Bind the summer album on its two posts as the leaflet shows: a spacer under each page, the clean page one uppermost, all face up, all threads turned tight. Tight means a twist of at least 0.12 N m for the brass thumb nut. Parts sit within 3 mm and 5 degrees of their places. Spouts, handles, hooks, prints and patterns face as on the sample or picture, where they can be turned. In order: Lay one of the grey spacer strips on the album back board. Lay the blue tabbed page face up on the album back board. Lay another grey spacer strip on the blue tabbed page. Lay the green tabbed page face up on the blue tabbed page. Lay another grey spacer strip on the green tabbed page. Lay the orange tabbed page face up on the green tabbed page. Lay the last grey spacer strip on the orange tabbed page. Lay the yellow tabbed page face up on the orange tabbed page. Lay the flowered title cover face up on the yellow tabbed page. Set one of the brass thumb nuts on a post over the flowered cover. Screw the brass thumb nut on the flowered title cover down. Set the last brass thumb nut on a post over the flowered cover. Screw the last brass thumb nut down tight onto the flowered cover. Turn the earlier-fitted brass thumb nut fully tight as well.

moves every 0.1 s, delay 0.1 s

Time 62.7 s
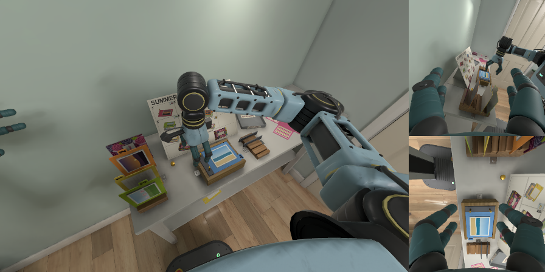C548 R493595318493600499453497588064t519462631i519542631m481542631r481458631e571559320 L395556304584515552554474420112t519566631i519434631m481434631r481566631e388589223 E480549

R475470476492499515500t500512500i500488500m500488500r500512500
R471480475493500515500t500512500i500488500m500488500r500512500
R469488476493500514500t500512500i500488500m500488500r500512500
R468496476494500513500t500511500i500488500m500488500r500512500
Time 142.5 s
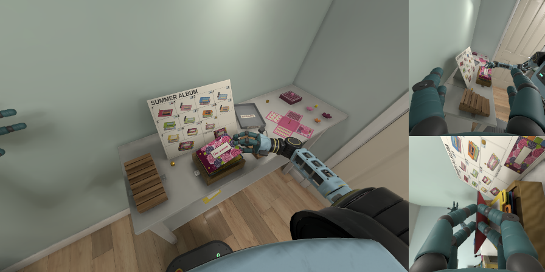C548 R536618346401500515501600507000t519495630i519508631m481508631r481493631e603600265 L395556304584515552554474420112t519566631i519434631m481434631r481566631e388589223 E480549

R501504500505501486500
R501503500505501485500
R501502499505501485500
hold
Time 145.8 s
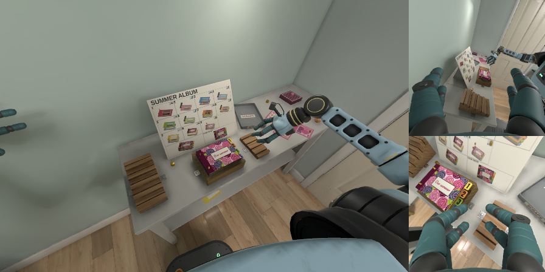C548 R561615352442579517541510591029t519477631i519523631m481523631r481477631e619573270 L395556304584515552554474420112t519566631i519434631m481434631r481566631e388589223 E480549

R530498504524464463500
R530498504521464463500e503484504
R530499503519464463500e503486502
R529499503515465464500
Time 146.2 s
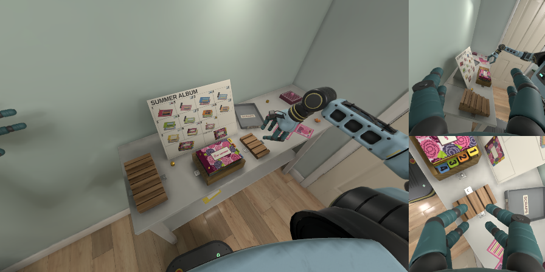C548 R573614355476594525488472595029t519477631i519523631m481523631r481477631e620567272 L395556304584515552554474420112t519566631i519434631m481434631r481566631e388589223 E480549

R529500503513467465500
R530500503510470467500
R530500503508473469500
R530500503505477472500
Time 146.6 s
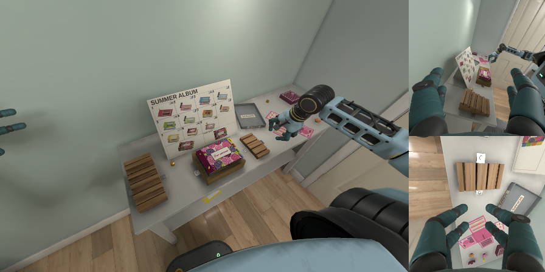C548 R584614356503594534443474578030t519477631i519523631m481523631r481477631e621565271 L395556304584515552554474420112t519566631i519434631m481434631r481566631e388589223 E480549

R528500503504481476500
R519500502502488485500
R510501500501494493500
R503500499
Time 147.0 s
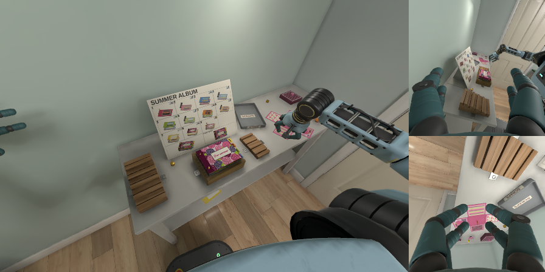C548 R592614357517591538426486566030t519477631i519523631m481523631r481477631e621566270 L395556304584515552554474420112t519566631i519434631m481434631r481566631e387589223 E480549

hold
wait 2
B500495503
B500487508
B499478513
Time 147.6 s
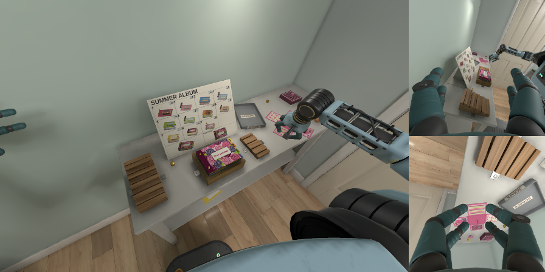C548 R592614357517591539426486566030t519477631i519523631m481523631r481477631e621566270 L395556304584515552554474420112t519566631i519434631m481434631r481566631e388589223 E480549

R504502500500500500500 B499469518
B499460524
B500452529
R501500500 B500446533
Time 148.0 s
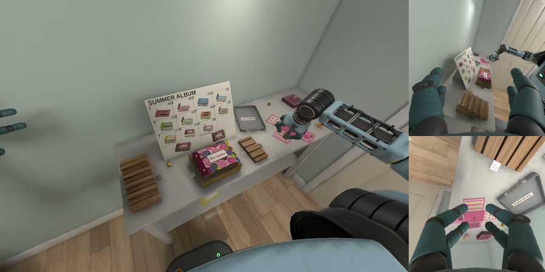C548 R593614357517591539426486566030t519477631i519523631m481523631r481477631e622566270 L396556304584515552554474420112t519566631i519434631m481434631r481566631e388589224 E480549

B500440536
B500436539
B500432540
B500430541
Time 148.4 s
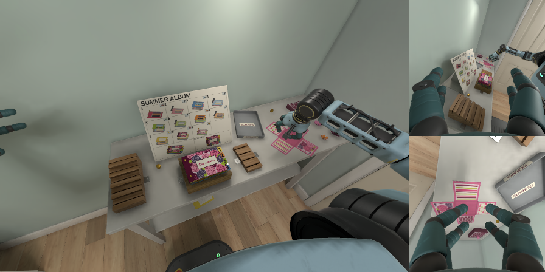C548 R592614357517591539426486566030t519477631i519523631m481523631r481477631e621566270 L395556304584515552554474420112t519566631i519434631m481434631r481566631e388589224 E480549

B500429542
B501431542
B501433541
B500436539
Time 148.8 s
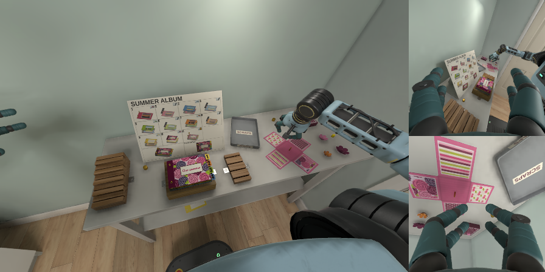C548 R592614357517591539426486566030t519477631i519523631m481523631r481477631e623566273 L395555304584515553555474420112t519566631i519434631m481434631r481566631e390589223 E480549

B500440536
B500446532
B500452528
B499460524
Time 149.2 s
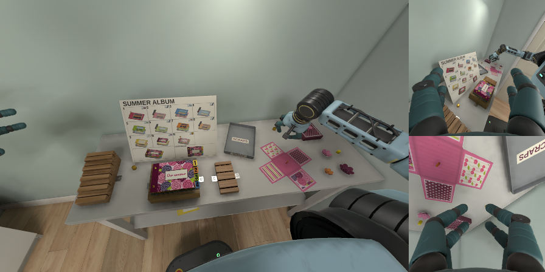C548 R592614357517591538426486566030t519477631i519523631m481523631r481477631e622566272 L395555304584515553555474420112t519566631i519434631m481434631r481566631e389589223 E480549

B499468520
B499478514
B500487508
hold
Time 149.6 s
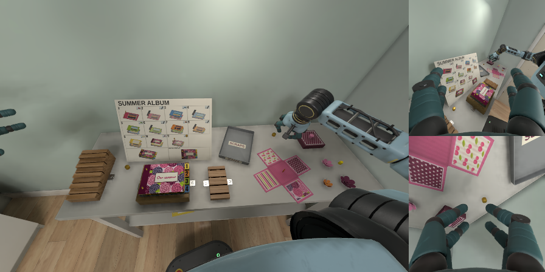C548 R591614357517591538426486566030t519477631i519523631m481523631r481477631e620566270 L395555304584515553555474420112t519566631i519434631m481434631r481566631e387589223 E480549

hold
hold
hold
hold
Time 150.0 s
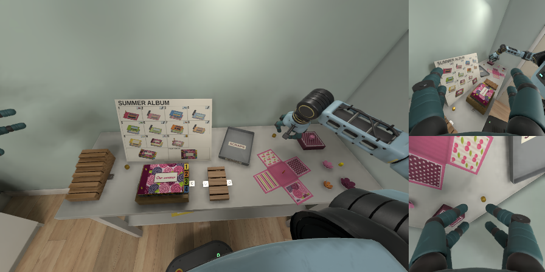C548 R592614357517591539426486566030t519477631i519523631m481523631r481477631e621566270 L395556304584515553554474420112t519566631i519434631m481434631r481566631e388589223 E480549

hold
hold
hold
R501503505497495500500
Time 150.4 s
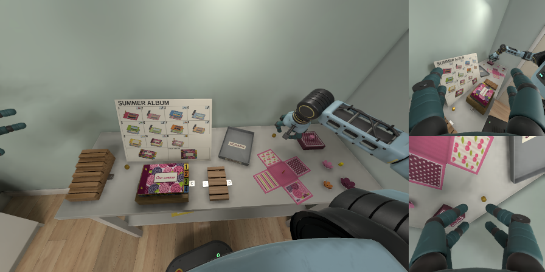C548 R592614357517591539426486566030t519477631i519523631m481523631r481477631e621566270 L395556304584515552554474420112t519566631i519434631m481434631r481566631e387589223 E480549

R502508511495489500500
R502513518492483500500
R503516520491481500500
R503516522490480500500
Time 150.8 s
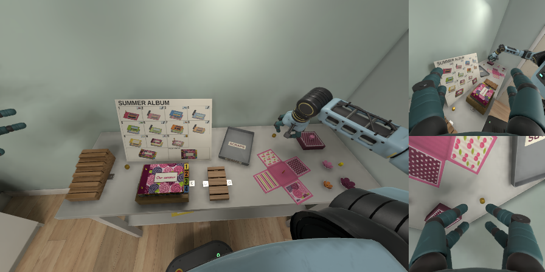C548 R592617362512593534418490556030t519477631i519523631m481523631r481477631e620560276 L395556304584515553555474420112t519566631i519434631m481434631r481566631e387589223 E480549

R503516522490480499500
R503515522490480499500
R503515521490480500500
R503515522490479500500
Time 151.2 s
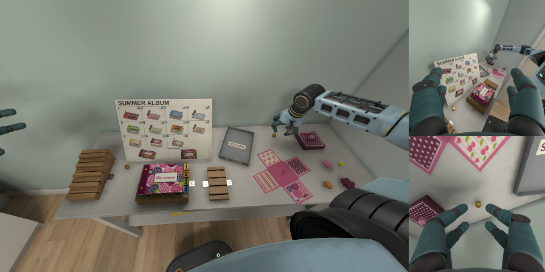C548 R593624369506597524406497535030t519477631i519523631m481523631r481477631e615547288 L395556304584515553555474420112t519566631i519434631m481434631r481566631e387589223 E480549

R503515522490479500500
R502517522491479500500e462488542
R501519521492480500500e460496539
R499522516495483500500e459497536
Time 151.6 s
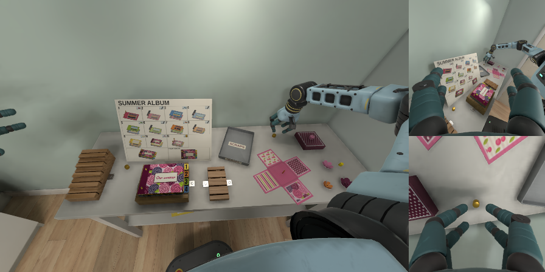C548 R594629376502599514401500514030t519477631i519523631m481523631r481477631e606543299 L395556304584515553555474420112t519566631i519434631m481434631r481566631e387589223 E480549

R500521512498486500500e456494533
R501513507e467493522
R502503504e481494510
hold
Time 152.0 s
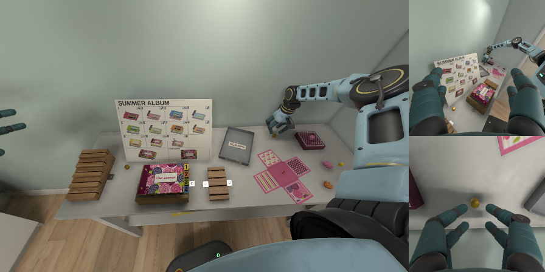C548 R595636381499600509400500496030t519477631i519523631m481523631r481477631e591540311 L395556303584515553555474420112t519566631i519434631m481434631r481566631e388589223 E480549

hold
hold
R500500499
R500505499e498506501 L500505499e500504501
